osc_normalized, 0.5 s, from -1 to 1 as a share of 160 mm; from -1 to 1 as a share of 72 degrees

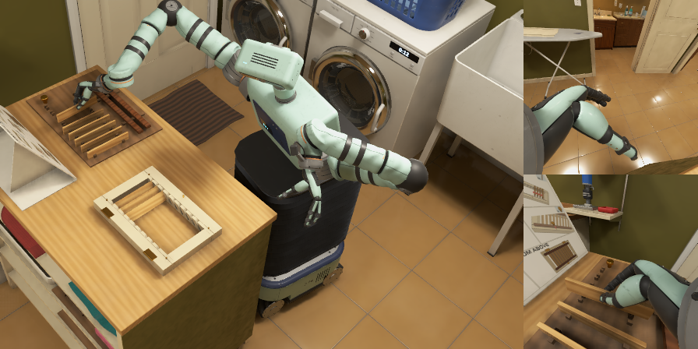R 645 -434 74, 60 12 -79, 18 -98 -1, 0, tips 12 33 105, 13 47 106, 6 37 58. L 370 397 256, 72 2 -69, 26 -93 25, 81, tips 13 10 103, 18 -89 104, 3 -89 105. Base. Camera 1101 1128 1505, -43 -52 -74, -83 55 10

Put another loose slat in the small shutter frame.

[-0.030, 0.650, 0.127, 0.127, 0.025, -0.011, 0.99, 0.000, 0.000, 0.000, 0.000, 0.000, 0.000, 0.001, 0.000, -0.009, 0.002, 0.004, -0.002, 0.000, 0.000, 0.000, -1.00, 0.000, 0.000, 0.000, 0.000, 0.000, 0.000, 0.000, 0.000, 0.000, 0.000, 0.000, 0.000]
